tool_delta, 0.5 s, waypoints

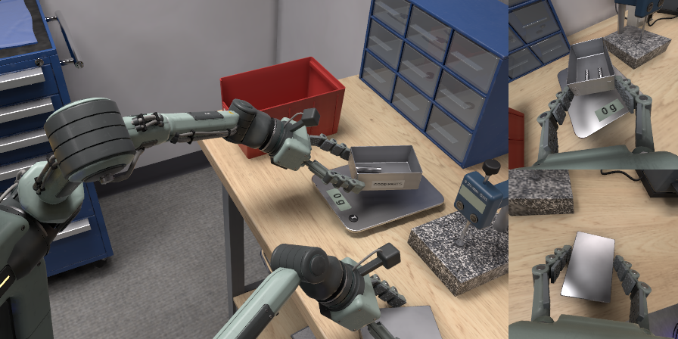R 234 708 431, 71 70 5, 8 0 -100, 83. L 187 653 733, 88 48 3, 3 0 -100, 79. Camera 729, 0 67 75, 100 0 0

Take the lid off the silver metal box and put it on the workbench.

R496500504500500500484 L494490516505501498487
